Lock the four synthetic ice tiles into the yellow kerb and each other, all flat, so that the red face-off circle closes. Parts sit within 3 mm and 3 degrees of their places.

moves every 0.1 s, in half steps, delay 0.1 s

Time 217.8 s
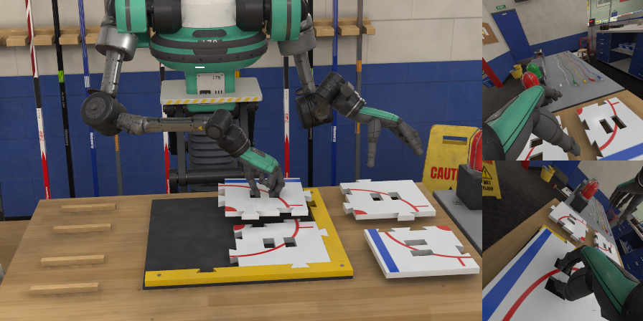C521 R512680660502600501600498506016t515532624i524563625m506563625r490542556l478542551e410634688 L588647639524587458403520487096t515512623i521394624m504394625r487393622l472396602e549646732

R500508503
R499502501500500500500
R500496500
hold
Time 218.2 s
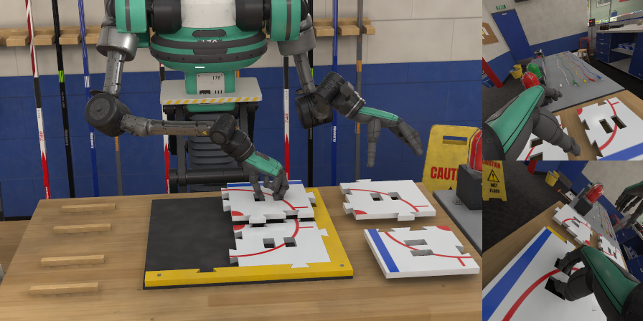C521 R514683662502600501600497510016t515532624i524563625m506563625r490542556l478542551e411634688 L587647639524587458403520487096t515512623i521394624m504394625r487393622l472396602e549646732

hold
R500498500
R501502499
R503504497499500499500
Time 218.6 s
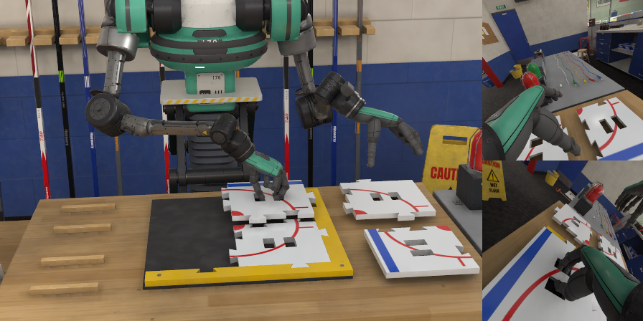C521 R514683661502600501600498509016t515532624i524563625m506563625r490542556l478542551e412634688 L588647639524587458403520487096t515512623i521394624m504394625r487393622l472396602e549646732

R504504498
hold
R500498500497500500500
R500498500
